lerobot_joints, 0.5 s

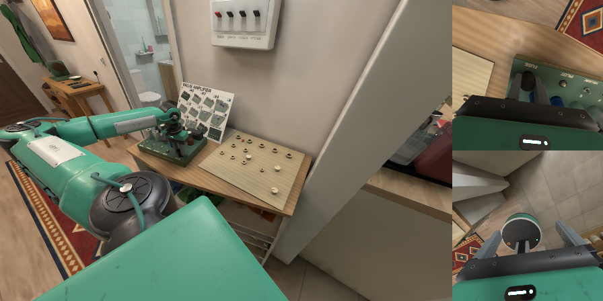R joints 84 38 -61 105 -88 116 -114, 551 -186 250, 0 0 -100, 0 -100 0, 110. L joints 88 117 -95 113 -92 84 29, 276 660 78, 0 0 -100, -53 85 0, 24. Torso joints 605. Base. Head 52 40. Camera 105 69 566, 47 60 -64, 79 -62 0
{"right_j1.pos": 83.7, "right_j2.pos": 38.2, "right_j3.pos": -60.9, "right_j4.pos": 105.1, "right_j5.pos": -88.4, "right_j6.pos": 115.6, "right_j7.pos": -114.1, "right_grip.pos": 100, "left_j1.pos": 88.4, "left_j2.pos": 116.7, "left_j3.pos": -95.0, "left_j4.pos": 113.0, "left_j5.pos": -91.7, "left_j6.pos": 83.6, "left_j7.pos": 28.6, "left_grip.pos": 22, "t1.pos": 605.3, "forward.pos": 0.0, "left.pos": 0.0, "turn_left.pos": 0.0, "pan.pos": 51.9, "tilt.pos": 39.9}

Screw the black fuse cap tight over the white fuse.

{"right_j1.pos": 83.8, "right_j2.pos": 38.2, "right_j3.pos": -60.8, "right_j4.pos": 105.0, "right_j5.pos": -88.2, "right_j6.pos": 115.7, "right_j7.pos": -114.1, "right_grip.pos": 100, "left_j1.pos": 86.6, "left_j2.pos": 116.8, "left_j3.pos": -93.8, "left_j4.pos": 113.2, "left_j5.pos": -91.4, "left_j6.pos": 82.7, "left_j7.pos": -35.6, "left_grip.pos": 0, "t1.pos": 603.4, "forward.pos": 0.0, "left.pos": -0.1, "turn_left.pos": 0.0, "pan.pos": 51.9, "tilt.pos": 39.9}
